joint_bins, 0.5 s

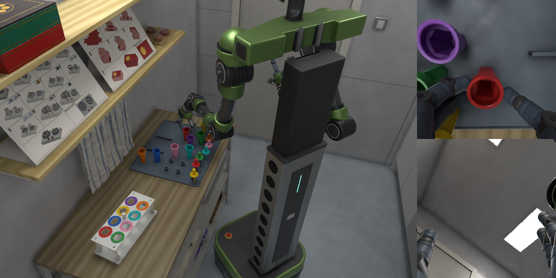R joints 0 -44 132 1 40 -2, 304 -222 1351, 20 -1 98, -98 1 20, 126, tips 0 -75 146, 12 74 147, -12 74 147. L joints -8 10 80 -29 -62 -130, 576 198 862, -1 0 -100, 82 57 -1, 39, tips 0 29 146, 12 -28 147, -12 -28 146. Torso joints 747. Base. Camera -906 925 2122, 67 -40 -63, -51 -86 1

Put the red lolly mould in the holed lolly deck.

128 128 128 128 128 128 255 128 128 128 128 128 128 128 128 128 140 118 197 135 74 103 50 128 128 128 128 128 128 128 128 128 128 128 128 128
